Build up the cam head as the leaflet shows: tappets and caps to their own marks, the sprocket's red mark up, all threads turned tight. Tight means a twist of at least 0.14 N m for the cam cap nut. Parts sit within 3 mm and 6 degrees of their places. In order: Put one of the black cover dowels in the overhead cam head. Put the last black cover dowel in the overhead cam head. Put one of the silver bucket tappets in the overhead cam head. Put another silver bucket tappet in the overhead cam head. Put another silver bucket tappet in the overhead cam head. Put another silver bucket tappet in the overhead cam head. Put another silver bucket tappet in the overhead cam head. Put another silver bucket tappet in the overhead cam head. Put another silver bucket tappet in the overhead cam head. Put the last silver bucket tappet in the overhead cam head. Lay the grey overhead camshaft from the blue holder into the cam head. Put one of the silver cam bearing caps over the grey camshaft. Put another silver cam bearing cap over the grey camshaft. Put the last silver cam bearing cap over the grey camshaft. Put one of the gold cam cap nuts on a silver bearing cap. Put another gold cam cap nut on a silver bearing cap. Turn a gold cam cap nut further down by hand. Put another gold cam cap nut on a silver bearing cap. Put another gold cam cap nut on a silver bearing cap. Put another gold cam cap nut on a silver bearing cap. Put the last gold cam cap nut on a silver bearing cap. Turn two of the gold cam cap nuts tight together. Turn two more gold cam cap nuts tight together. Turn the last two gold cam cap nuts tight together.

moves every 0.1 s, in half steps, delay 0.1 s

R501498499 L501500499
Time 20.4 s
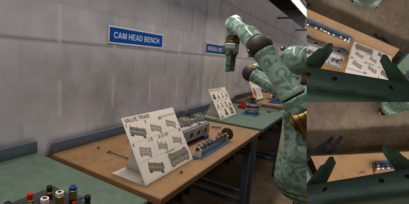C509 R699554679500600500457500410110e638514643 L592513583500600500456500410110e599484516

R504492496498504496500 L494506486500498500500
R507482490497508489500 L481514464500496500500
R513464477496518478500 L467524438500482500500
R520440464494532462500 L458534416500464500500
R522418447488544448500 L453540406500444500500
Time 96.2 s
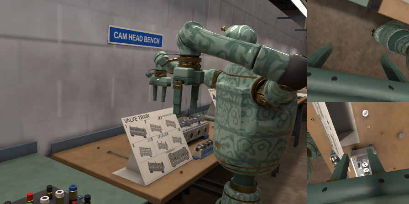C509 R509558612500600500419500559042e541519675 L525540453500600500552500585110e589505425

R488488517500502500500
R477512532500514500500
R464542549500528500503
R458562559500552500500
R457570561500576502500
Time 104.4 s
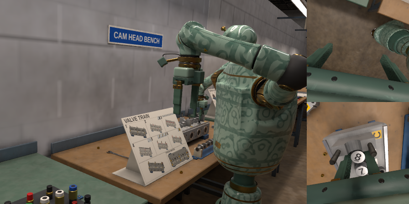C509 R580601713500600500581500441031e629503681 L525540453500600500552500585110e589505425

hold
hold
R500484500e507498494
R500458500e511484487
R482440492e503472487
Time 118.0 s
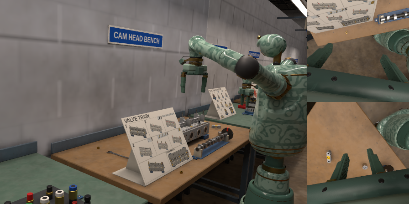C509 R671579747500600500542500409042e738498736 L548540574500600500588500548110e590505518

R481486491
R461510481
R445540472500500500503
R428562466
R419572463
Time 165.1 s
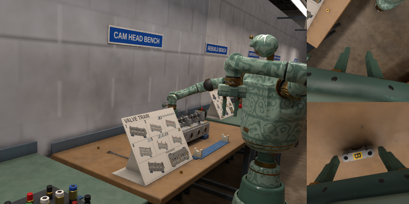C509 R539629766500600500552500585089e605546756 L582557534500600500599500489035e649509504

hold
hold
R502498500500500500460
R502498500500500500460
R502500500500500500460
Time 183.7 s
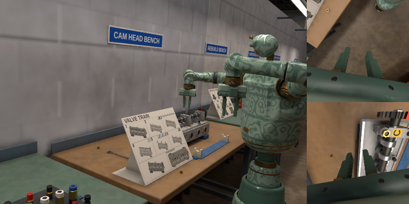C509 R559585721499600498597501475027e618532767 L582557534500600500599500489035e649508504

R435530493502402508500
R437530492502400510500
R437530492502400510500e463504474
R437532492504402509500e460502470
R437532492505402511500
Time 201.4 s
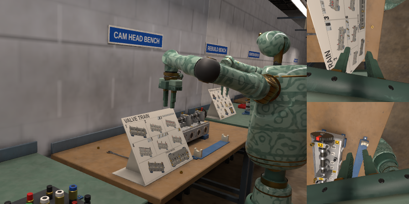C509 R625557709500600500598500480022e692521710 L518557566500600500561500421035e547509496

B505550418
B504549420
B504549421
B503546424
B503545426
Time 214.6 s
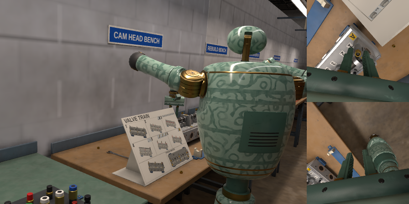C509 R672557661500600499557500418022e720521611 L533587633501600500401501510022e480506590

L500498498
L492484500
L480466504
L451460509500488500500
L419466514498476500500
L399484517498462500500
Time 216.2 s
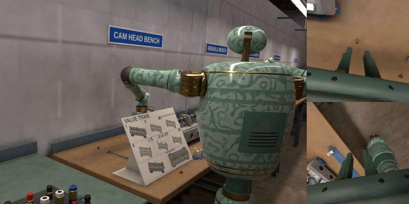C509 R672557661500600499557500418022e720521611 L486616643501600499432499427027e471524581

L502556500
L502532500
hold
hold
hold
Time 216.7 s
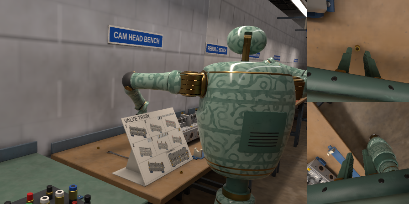C509 R672557661500600499557500418022e720521611 L486626643501600500433500426027e473530584

L502508500500498500500
L502516502500496500500
L502518502500496500500
L500520500
L500520498
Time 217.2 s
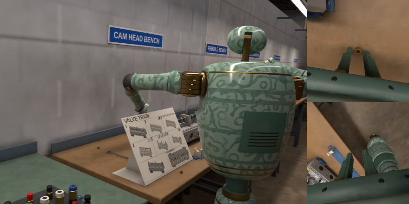C509 R672557661500600499557500418022e720521611 L487630643501600499434500424027e474532585

L500516500
L500508500
L500502500
hold
L500500498500500500473
hold
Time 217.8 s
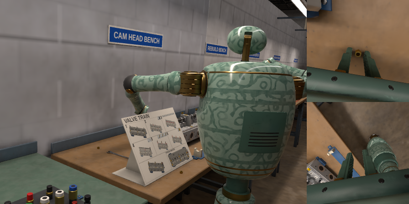C509 R672557661500600499557500418022e720521611 L487633643501600500434500424027e474534586

hold
L502498500
hold
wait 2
L500470500
L500438500
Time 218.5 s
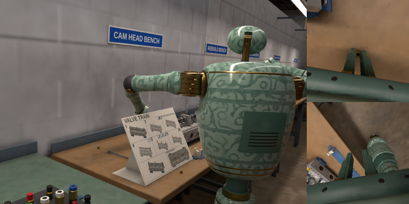C509 R672557661500600499557500418022e720521611 L487633643501600500434500424012e474534586

L506410501
L515392503500494498500
L531392511498470498500
L548404520498442500500
L554428522498420500500e515462519
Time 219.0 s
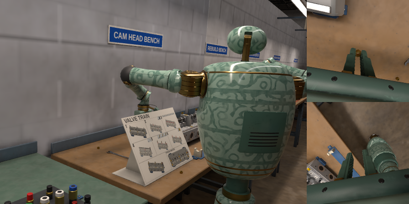C509 R672557661500600499557500418022e720521611 L490609644501600500442501418012e471522581

L552448521500406500500e515478521
L547464518500400500500e515486521
L545472518500398500500e515494521
L545474518500398500500e518496527
L545478518500400500500
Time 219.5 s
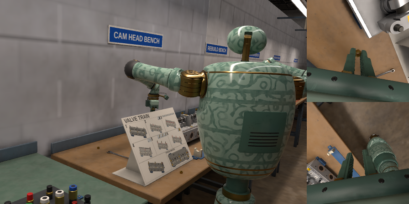C509 R672557661500600499557500418022e720521611 L504595650500600500526500404012e475517587

L548478520502400500500
L548482520502402500500
L550484519500400500500
L550484519500400500500
L550486519500400500500
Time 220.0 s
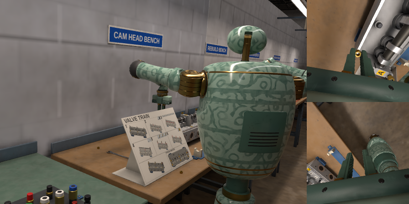C509 R672557661500600499557500418022e720521611 L517589656501600500594499466012e481516595

L548488520500400500500
L550488519500400500500
L550488521502400500500
L550490519502400500500
L550488519500400500500e535502529
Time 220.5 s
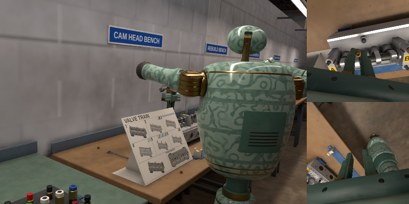C509 R672557661500600499557500418022e720521611 L531586661501600500582499558012e489518603

L550488519500400500500e540496530
L550488519500400500500e539502528
L552488521500400500500
L557488524500400500500
L568486528502410500500
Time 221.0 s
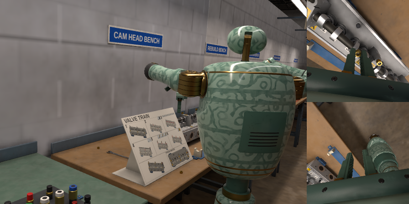C509 R672557661500600499557500418022e720521611 L545583667500600500499500600012e500519611

L575490530502424500500
L561506523500452500500
L538518514500480500500
L516514507
L504504501
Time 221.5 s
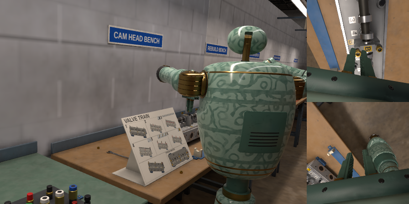C509 R672557661500600499557500418022e720521611 L562583674500600499444501583012e515522618

hold
hold
L500502500
L500504502
L500506500
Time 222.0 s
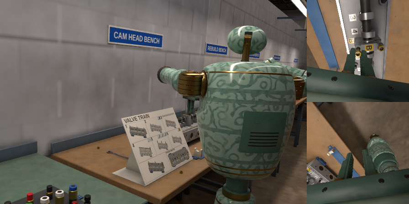C509 R672557661500600499557500418022e720521611 L562584674501600500444501583012e516522618

L500506498
L500508498
L500510500
L500510500
L500510500
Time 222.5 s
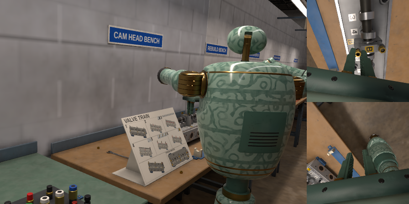C509 R672557661500600499557500418022e720521611 L562587674501600500444501583012e516524618

hold
L500504500
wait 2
L500504500502548500500
L500504500502596500500
L500504500500612500500
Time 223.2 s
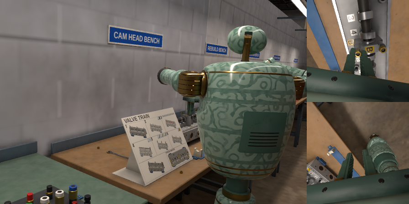C509 R672557661500600499557500418022e720521611 L562587674501600500457500590012e516524618

L500504500500614500500
L500504500500616500500
L500504500500614502500
L500504500502614502500
L500504500502616500500
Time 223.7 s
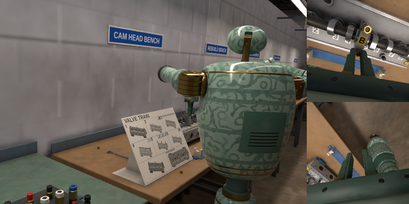C509 R672557661500600499557500418022e720521611 L562587674501600500559500581012e517521618

L500504500500614500500
L500502500500614500500
L500502500500614500500
L500502500500614500500
L500502500500616500500
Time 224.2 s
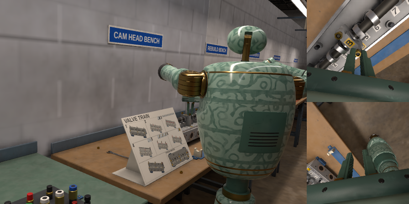C509 R672557661500600499557500418022e720521611 L562588674501600500599499485012e517518618

L500502500500616500500
L500502500502614500500
L500502500502614500500
L500502500500614502500
L500502500500616502500
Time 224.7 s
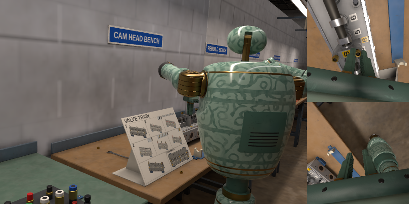C509 R672557661500600499557500418022e720521611 L562588674501600500532500405012e517516618

L500502500500614500500
L500502500500616500500
L500502500500616500500
L500502500500614500500
L500502500500614500500
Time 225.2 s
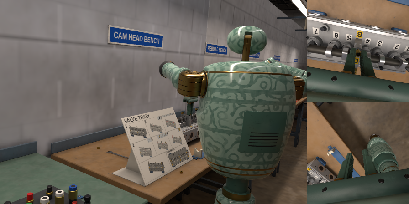C509 R672557661500600499557500418022e720521611 L562588674501600500430501428012e518515618

L500502500500606502500
L500502500500566502500
L500502500500524500500
hold
hold
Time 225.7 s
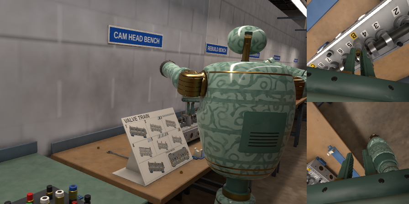C509 R672557661500600499557500418022e720521611 L562588674501600500400501493012e519514618

L500500500
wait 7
L500500500500500500510
hold
hold
L497484497
L490460494
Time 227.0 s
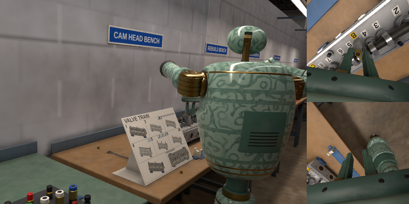C509 R672557661500600499557500418022e720521611 L562588674501600500400501493022e519514618

L464460486500498500500
L430476471500492500500
L403498461500482500500
L389516455500472500504
L387528452500460500500
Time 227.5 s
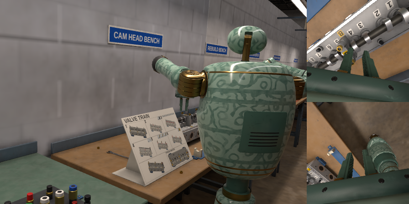C509 R672557661500600499557500418022e720521611 L548581669501600500401501486022e505509612

L387532452498448500500
L387532452498442500500
L389532453498440500500
L387534454498438500500
L388532452500438500500
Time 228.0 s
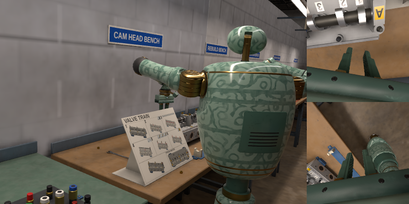C509 R672557661500600499557500418022e720521611 L516590656501600500419501441026e482513595

L389532453500438500500
L387532452498438500500
L387532454498438500500
L389532453500438500500
L389532453500438500500
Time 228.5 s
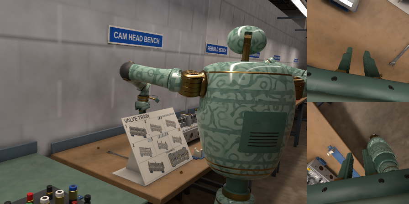C509 R672557661500600499557500418022e720521611 L485599644501600500467500405026e469519577

L389532453500438500500
L389532453500440502500
L387532454498442502500
L389534453498448500500
L391538455500456500500e500516498
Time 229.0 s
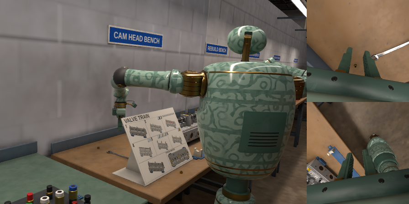C509 R672557661500600499557500418022e720521611 L453608632501600500526500403026e464526565

L400546459500468502500
L417554468500482502500
L444556478500492502500
L475552491
L494536499
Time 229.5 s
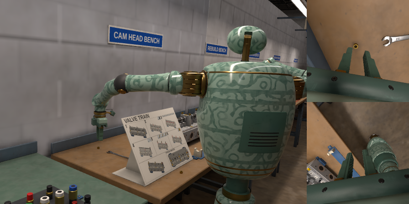C509 R672557661500600499557500418022e720521611 L429622622502600500551499414026e466534569

L500514502
hold
hold
L500500500
L501508504
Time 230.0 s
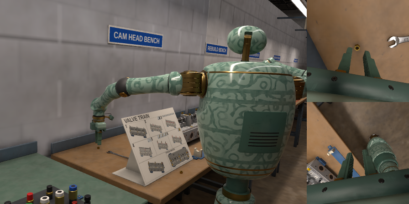C509 R672557661500600499557500418022e720521611 L428627622501600500550500414026e467537571

L503514505
L503518503
L500522500
L500520500
L500516500
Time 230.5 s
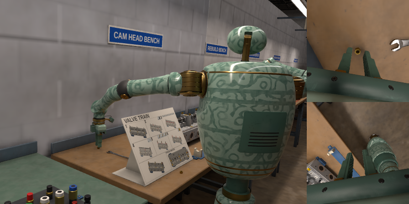C509 R672557661500600499557500418022e720521611 L428631622501600500550500414026e469540574

L500508500
hold
hold
L500500498500500500474
hold
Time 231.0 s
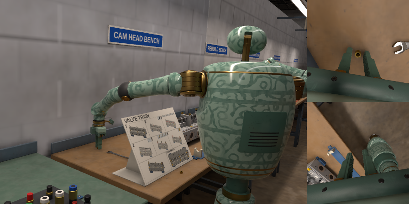C509 R672557661500600499557500418022e720521611 L428633622501600500550500414026e470542575

L500498500
hold
hold
hold
L504474499
L513448501500498500500
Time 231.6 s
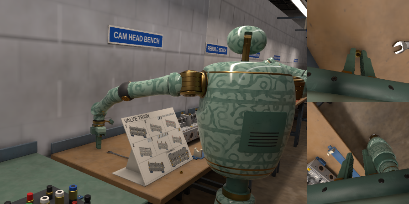C509 R672557661500600499557500418022e720521611 L428633622501600500550500414012e470542575

L540432505500484500500
L569430513500466500500
L586436517500440498500
L588448519498418498500
L584458518498406498500
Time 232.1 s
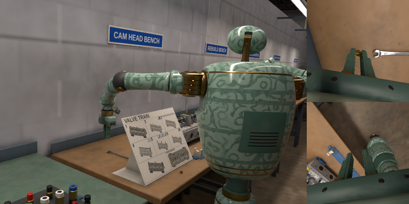C509 R672557661500600499557500418022e720521611 L442616625500600501571500430012e464529564

L579464515500404498500
L577464515500406498500e500484498
L575464516500406500500e501484506
L575466516498404500500e503490512
L576466518500404498500e504492516
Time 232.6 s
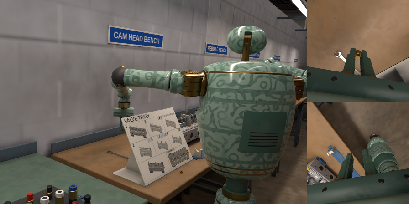C509 R672557661500600499557500418022e720521611 L464606630500600501599500512012e463524561

L575466516500406498500e504490520
L577464515500404500500
L577464515500404500500
L575464516500404498500
L575466516500404498500
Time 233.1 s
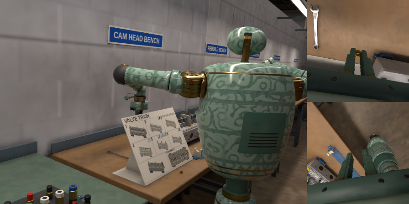C509 R672557661500600499557499418022e720522611 L485596634500600501551499586012e465522566

L577466515500406498500
L582462516500406498500
L586460517500410498500
L588464519500430498500e529484555
L582470518500454500500
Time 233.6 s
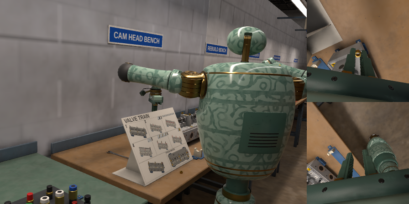C509 R672557661500600499557500418022e720522611 L507586638500600501464500593012e469520577

L560490513500476500500
L536510506500490498500
L517510502
hold
hold
